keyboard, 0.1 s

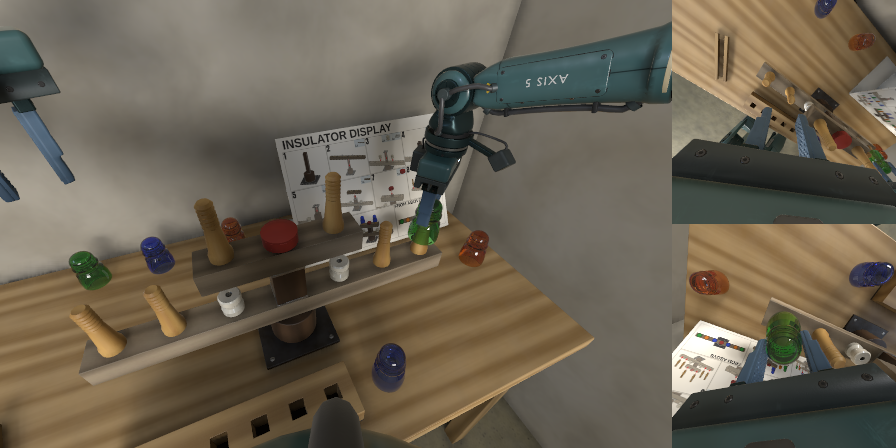R 168 325 423, -2 100 -1, -51 -2 -86, 46. L -300 153 252, 1 100 0, 70 0 72, 34. Base. Head 0 40. Camera 532, 0 64 76, 100 0 0

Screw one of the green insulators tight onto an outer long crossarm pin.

R> q5 z15
